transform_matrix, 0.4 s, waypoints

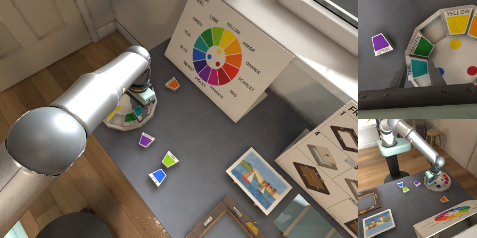R 605 171 48, -20 -12 -97, -10 99 -10, 43. Camera 457 -178 771, 29 30 -91, 76 -65 3
matrix: -0.976 -0.096 -0.195 0.605 -0.073 0.990 -0.121 0.171 0.205 -0.104 -0.973 0.048; gripper: 0.043

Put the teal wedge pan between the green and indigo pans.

matrix: -0.975 -0.098 -0.197 0.604 -0.077 0.990 -0.115 0.173 0.206 -0.097 -0.974 0.038; gripper: 0.033
